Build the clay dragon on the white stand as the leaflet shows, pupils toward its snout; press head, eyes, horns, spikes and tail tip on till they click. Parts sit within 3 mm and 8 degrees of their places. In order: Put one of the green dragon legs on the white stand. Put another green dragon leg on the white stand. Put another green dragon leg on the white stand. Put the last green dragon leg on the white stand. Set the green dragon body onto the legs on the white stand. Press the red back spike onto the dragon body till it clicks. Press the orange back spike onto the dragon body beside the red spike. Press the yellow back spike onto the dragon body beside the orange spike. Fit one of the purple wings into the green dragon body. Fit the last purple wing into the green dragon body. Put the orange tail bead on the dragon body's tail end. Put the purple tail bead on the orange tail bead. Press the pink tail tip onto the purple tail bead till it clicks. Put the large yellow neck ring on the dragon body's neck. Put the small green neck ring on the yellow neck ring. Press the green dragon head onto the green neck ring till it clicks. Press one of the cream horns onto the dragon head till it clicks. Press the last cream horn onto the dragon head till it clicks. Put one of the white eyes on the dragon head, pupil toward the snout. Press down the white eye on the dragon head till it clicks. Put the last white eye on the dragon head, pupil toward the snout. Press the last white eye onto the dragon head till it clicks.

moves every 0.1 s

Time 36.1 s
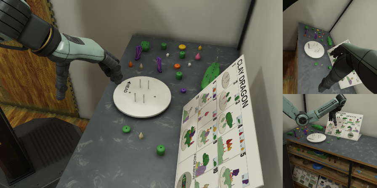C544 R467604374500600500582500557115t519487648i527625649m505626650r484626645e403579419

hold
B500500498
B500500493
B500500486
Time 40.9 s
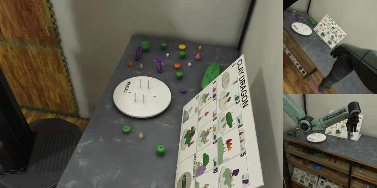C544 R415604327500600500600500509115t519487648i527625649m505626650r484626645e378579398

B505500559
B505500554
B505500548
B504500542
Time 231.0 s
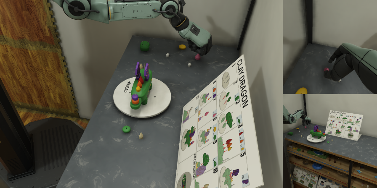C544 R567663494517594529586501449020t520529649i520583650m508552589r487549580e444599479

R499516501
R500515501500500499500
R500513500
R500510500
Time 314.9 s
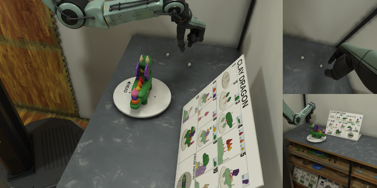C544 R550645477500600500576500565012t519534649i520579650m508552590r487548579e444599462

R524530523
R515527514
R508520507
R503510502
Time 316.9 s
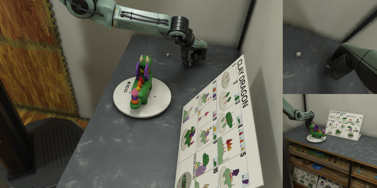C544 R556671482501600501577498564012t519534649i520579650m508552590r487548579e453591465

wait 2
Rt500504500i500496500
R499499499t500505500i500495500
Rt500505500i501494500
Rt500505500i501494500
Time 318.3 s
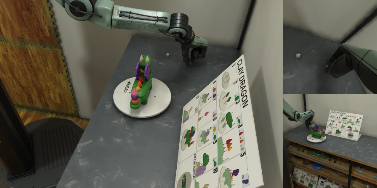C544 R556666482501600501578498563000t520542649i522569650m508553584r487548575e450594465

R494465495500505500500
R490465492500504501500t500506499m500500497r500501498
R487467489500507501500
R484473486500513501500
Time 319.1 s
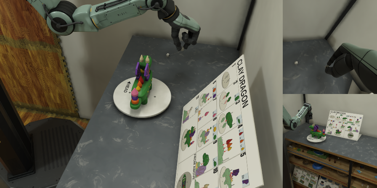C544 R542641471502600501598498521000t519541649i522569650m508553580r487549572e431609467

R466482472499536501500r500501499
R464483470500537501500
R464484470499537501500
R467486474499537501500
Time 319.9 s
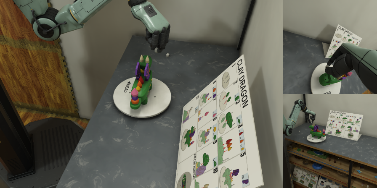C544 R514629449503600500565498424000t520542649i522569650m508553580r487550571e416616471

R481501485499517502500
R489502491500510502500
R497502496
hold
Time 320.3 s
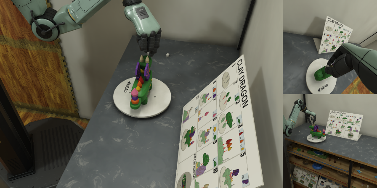C544 R509629445501600500551499414000t520542649i522569650m508553580r487550571e415617470

R500500500499500501500
hold
hold
hold
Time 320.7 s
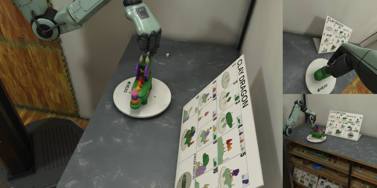C544 R509629445501600499551499414000t520542649i522569650m508553580r487550571e416616471

R499499500500499500500
hold
R499500499
R499503499
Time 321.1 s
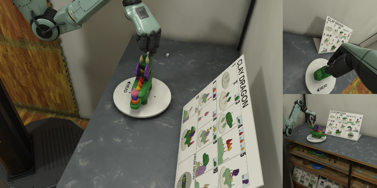C544 R508629444501600499552499415000t520542649i522569650m508553580r487550571e415617470

R500505500
R500505500
R500504500
R500503500
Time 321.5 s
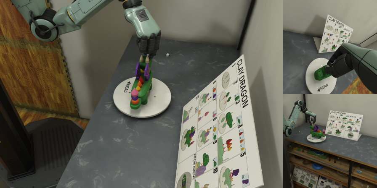C544 R508631444501600499552499415000t520542649i522569650m508553580r487550571e414617470

hold
hold
Rt501506498i501495499
R500499500t500503499i500498499
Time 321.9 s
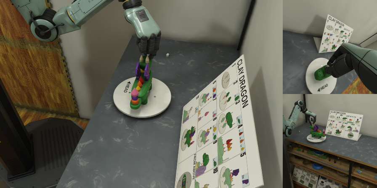C544 R508631444501600499552499415000t520542649i522570650m508553580r487550571e414617470

Rt500499500i500500499
Ri500501500
Rt500499500
Rt500499500i500501500
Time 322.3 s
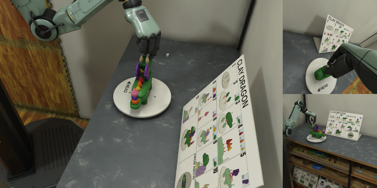C544 R508631444501600499552499415003t519540649i522571650m508553580r487550571e414617470

Rt500498500i499502500
Rt500496500i499504500
Rm500500503r500499503
Rt500499500m500501504r500499505
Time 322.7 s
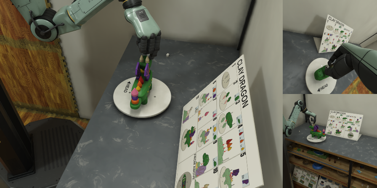C544 R508631444501600499552499415008t519536649i521575650m508553582r487550573e414617470

Rm500501505r500499506
Rm499501504r500499505
R500499500
Rm500500502
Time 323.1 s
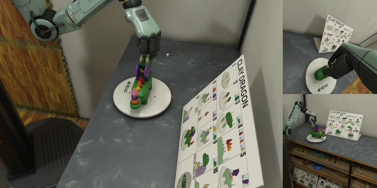C544 R508631444501600499552499415008t519537649i521575650m508554586r487548579e414617470

R500499500m500500502r500500501
R500499500
R500498500m500499502
R500498500
R500497500
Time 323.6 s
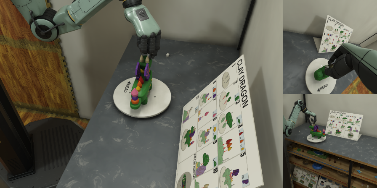C544 R508630444501600499552499415008t519537649i521575650m508553589r487548580e415617470

R500494500
R500489501
R495486505500493500500
R488485511501484501500
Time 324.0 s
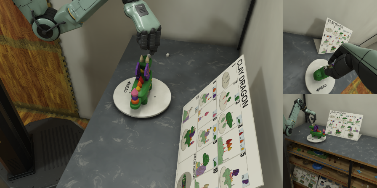C544 R508626445501600499556499417008t519537649i521575650m508553589r487548580e415617470

R489489509501486501500
R495495504500494500500
hold
hold
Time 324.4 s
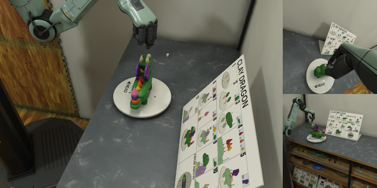C544 R504623448500600499566499425008t519537649i521575650m508553589r487548580e413618470

hold
hold
R507507493t500504500i500497500
R513513487t500506500i501494500
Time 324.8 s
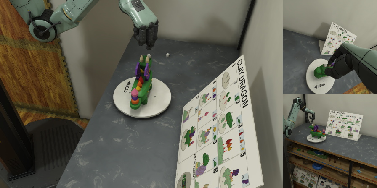C544 R506624447500600499566499425007t519538649i521574650m508553589r487548580e413617470

R510510490501500501500t500506500i501494500
Rt500502499i500498499
Rt501509497i501492497m500500499r500500499
Rt500501500i500498500m500500501r500500501
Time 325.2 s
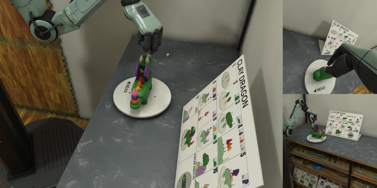C544 R508627444499600500566501425000t520545648i522567649m508553589r487548579e414617469

Rt500503499i500497499m500500499r499500500
R501501500t501512496i502488496m500500497r500500497
R501505500t502523491i504478490m500500496
R500508500t502517494i503484494m500500496r500500496
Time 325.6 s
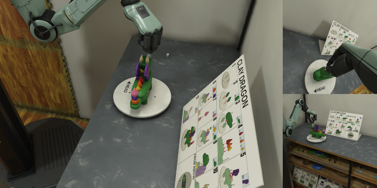C544 R508627444499600500566501425000t520549647i524563648m508553586r487549577e414617469

R499507500t501508497i500493497m500500496r500500497
R499506500t500499500i498500500m500500496r500500497
R500504500t499494501i499506502m500500506r500500505
R500503500500501500500i499506502
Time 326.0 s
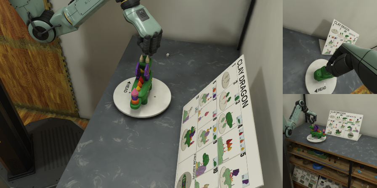C544 R508630444500600500566500425000t520549647i523564649m508552584r487548575e413617469

R500503500500507500500t500501500i499500500m500500504r500500503
R500501500500512500500i500496498m500500498r500501498
R500499500500508500500i501495498m500500496r500500496
Rm500500496
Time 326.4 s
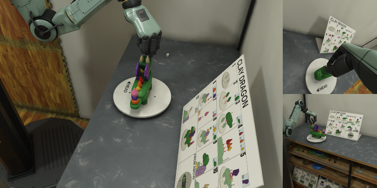C544 R508630444500600500556500417000t519547648i522566649m508552586r487549577e414617470

Rt500504499m500500496r500501497
Rm500500497r500501497
Ri500499500r500500498
Rt500501500m500500501r500499501
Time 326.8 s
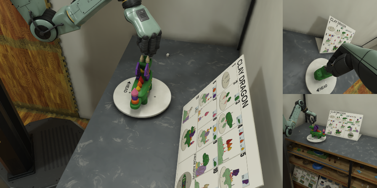C544 R508630444500600500556500417000t519548647i523565649m508553582r487549573e414617470

Rt500499500i500501500m500500502r500499502
R500498500t500498500
R500495500
R500492500
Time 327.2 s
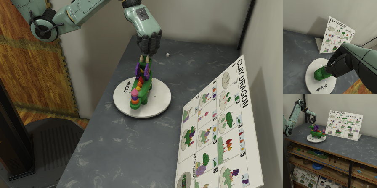C544 R508629444500600500556501417000t519546648i523566649m508553584r487548575e415617470

R499490501t501498501i500502501m500500502r500500502
R495487505500494500500t501497501i499503501m500500504r500500503
R490485509500488500500i499503501m500500504r500500504
R492490506500491500500i499502500
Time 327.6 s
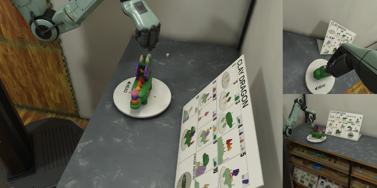C544 R506624446500600500564500423000t520543648i522568650m508552588r487548578e414617470

Rt500499500
Ri500501500m500500501
Rt500499500
hold
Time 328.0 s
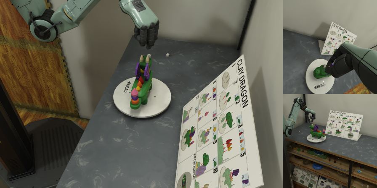C544 R506623447500600500566500425000t520542648i522570650m508553589r487548579e414617470

hold
R499505500
R499511500
R500512499
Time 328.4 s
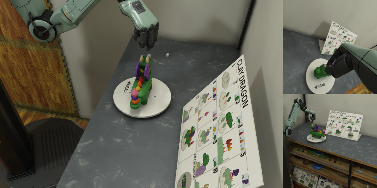C544 R505625447500600500566500425000t520542648i522570650m508553589r487548579e412618470

R500510499
R500507500
R500506500
R500507500
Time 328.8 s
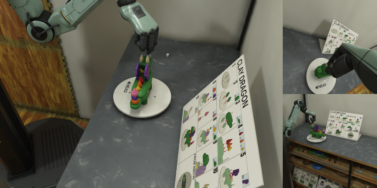C544 R506628447500600500566500425000t520542648i522569650m508553589r487548579e411618470

R499509500
Ri499503501
hold
R498505500i499505502
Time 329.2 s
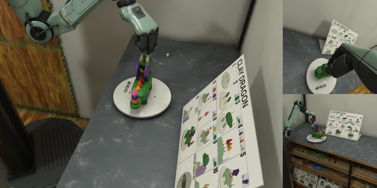C544 R506629446501600500566499425000t520542648i522568649m508553589r487548579e410618470

R497503500
R498501500i499505501
R499499500i499504501
R499495499
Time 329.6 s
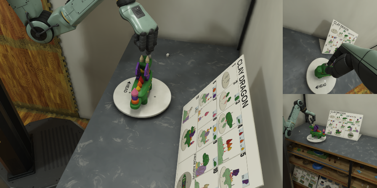C544 R505628447500600500566500425001t520542648i521571650m508553589r487548579e410618470

R499491499
R500488500i500498499
R500487500
R500491500
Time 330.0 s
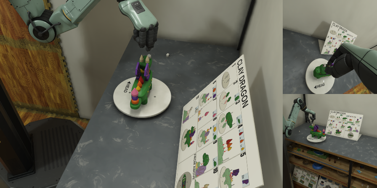C544 R505623446500600500566500425000t520542648i521571650m508553589r487548579e413617470

hold
hold
hold
R505505511500498500500t500495500i500504500
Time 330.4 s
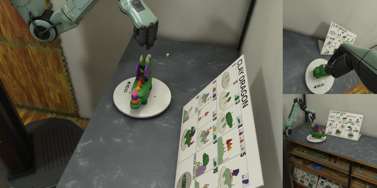C544 R505623447500600500566500425001t520542648i521571650m508553590r487548579e413617470

R511511523500496500500t500492500i499507500
R517515534499494500500
R520518541499493499500
R521520544500492499500
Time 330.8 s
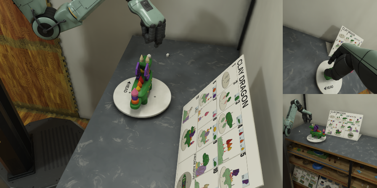C544 R513630462500600499573499431011t520535648i521577650m508553590r487548579e414617474

R521520545501492499500
R522520545501492499500
R522520544500491499500
R521521544500489499500
